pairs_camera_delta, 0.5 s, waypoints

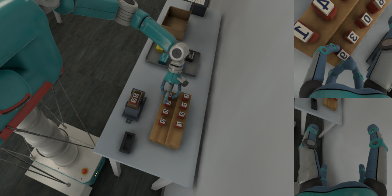R -167 345 220, 59 -4 81, 61 68 -41, 126, tips 0 -73 123, 72 0 123, 0 72 123, -72 0 123. L 108 -15 862, -13 84 52, -33 46 -83, 67, tips 0 98 106, 19 0 124, 0 17 79, -19 0 124. Base. Camera 770, 10 -51 -85

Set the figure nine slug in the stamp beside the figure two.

L: position x=-3 y=-20 z=-37 grip=-1 thumb thumb_x=+0 thumb_y=+1 thumb_z=+0 index index_x=-18 index_y=+0 index_z=-9 middle middle_x=+0 middle_y=+0 middle_z=+0 ring ring_x=+19 ring_y=+0 ring_z=-10 | base forward=+0 left=+0 turn_left=+0.0
